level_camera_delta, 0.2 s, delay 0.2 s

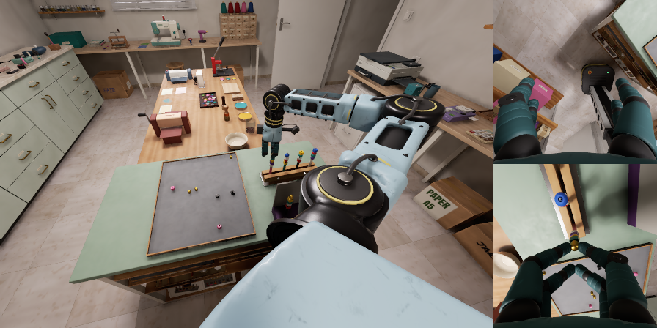R 86 462 505, -3 100 0, -4 0 -100, 7, tips 18 -11 130, 19 11 131, -19 6 128, -19 -6 128. L -471 260 -136, 0 100 0, 58 0 81, 112, tips 19 66 131, 19 -66 131, -19 -66 131, -19 66 131. Base. Head -54 46. Camera 620, 0 72 69, 100 0 0

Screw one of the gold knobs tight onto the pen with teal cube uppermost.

R509500515501619500493t500509496i500485494m500492496r500508496 L500500500500500500500 B500500500
